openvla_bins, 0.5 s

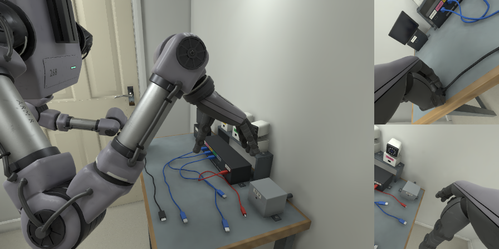R 81 52 459, 0 93 37, 99 -4 11, 96, tips 15 -12 123, 26 105 124, 5 106 125, -16 106 122, -40 102 103. L -236 119 1043, -4 83 55, -93 17 -32, 17, tips 15 -28 125, 22 -60 126, 5 -60 127, -11 -40 66, -27 -38 60. Base. Camera 514, 0 -93 -37

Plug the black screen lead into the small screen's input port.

128 128 128 128 128 128 255 128 128 128 128 128 128 128 128 128 128 128 128 128 128 128 128 128 128 128 128 128 0 132 98 113 127 141 121 128 143 120 128 128 125 128 128 126 128 128 128
